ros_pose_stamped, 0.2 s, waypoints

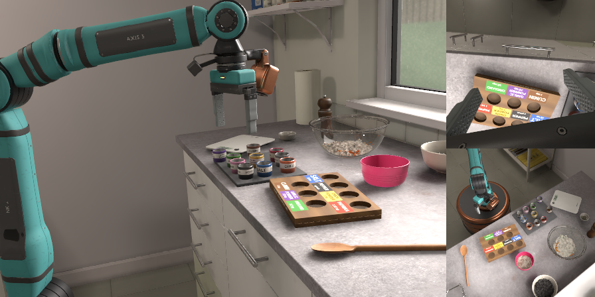R 481 -349 213, 0 0 -100, 0 100 0, 110. Camera -75 -1156 410, 52 81 -25, 83 -56 -7
pose: {position: {x: 0.4811, y: -0.3492, z: 0.2131}, orientation: {x: 0.000, y: -1.000, z: -0.001, w: 0.001}}
gripper: {position: 0.1100}

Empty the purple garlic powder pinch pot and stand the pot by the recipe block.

pose: {position: {x: 0.4825, y: -0.3452, z: 0.2192}, orientation: {x: -0.004, y: -1.000, z: 0.001, w: -0.005}}
